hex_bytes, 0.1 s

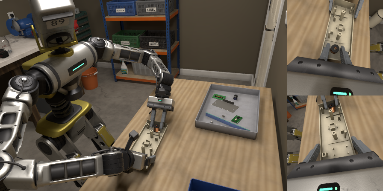R -75 603 574, 29 63 72, 92 0 -38, 99. L -1 592 726, -27 71 -65, -92 0 38, 33. Base. Camera 622, -5 51 86, 100 10 0

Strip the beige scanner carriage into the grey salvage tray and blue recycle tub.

80080080080080080030A800800800800800800FFF800800800
